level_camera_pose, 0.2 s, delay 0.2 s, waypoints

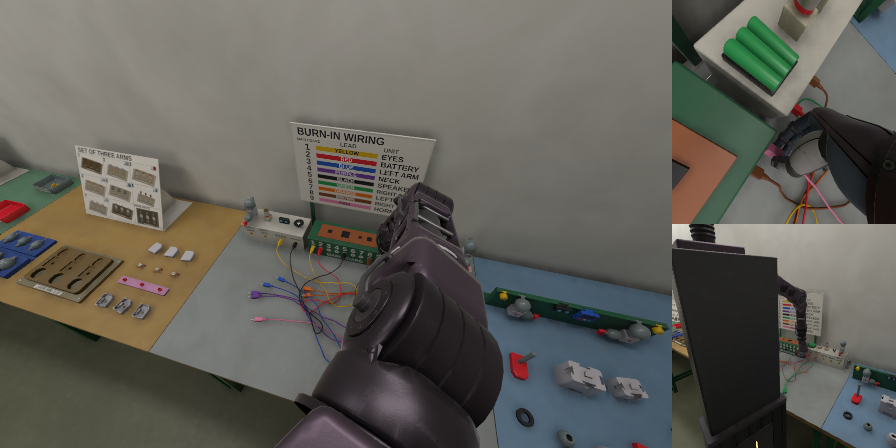R 147 742 503, -53 82 20, 77 57 -29, 7, tips 12 30 104, 19 49 105, 5 49 105, -8 36 47, -18 35 43. Base. Head -60 46. Camera 793, 0 72 69, 100 0 0
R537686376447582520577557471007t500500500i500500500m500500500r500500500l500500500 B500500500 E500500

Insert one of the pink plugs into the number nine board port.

R537685377447582520577557471000t502513495i499492498m501494497l501499500 E501500
